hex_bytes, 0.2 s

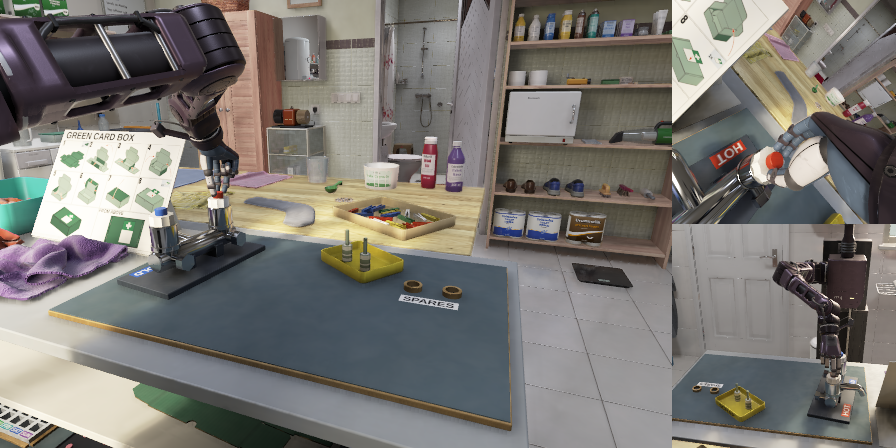R -255 193 875, 0 100 0, 17 0 99, 23, tips 12 20 105, 21 55 107, 5 56 106, -8 35 51, -18 34 46. Base. Camera 1155, 0 30 95, 100 1 0

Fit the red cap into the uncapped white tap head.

8017D570A80080080078D7FF7547FF7F28D67F28008B17FE8018018157FD800812800800800
